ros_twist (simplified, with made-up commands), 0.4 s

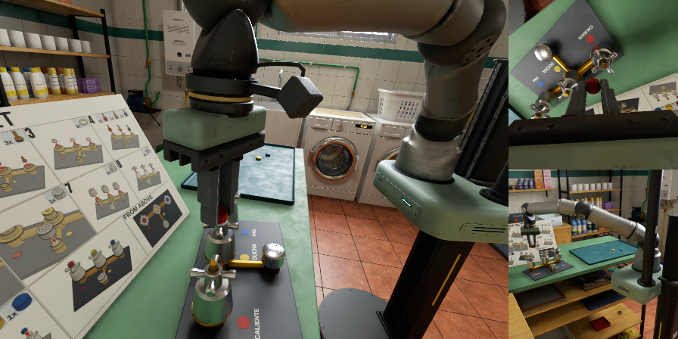R 604 405 1048, 0 -1 -100, 56 83 -1, 20. Base. Camera 578 654 1210, -5 -92 -39, -100 2 8

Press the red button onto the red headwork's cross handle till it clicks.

twist: {linear: {x: 0.004, y: 0.055, z: -0.083}, angular: {x: -0.01, y: 0.01, z: 0.05}}
gripper: {position: 0.000}
cmd_vel: {linear: {x: 0.000, y: 0.000}, angular: {z: 0.000}}
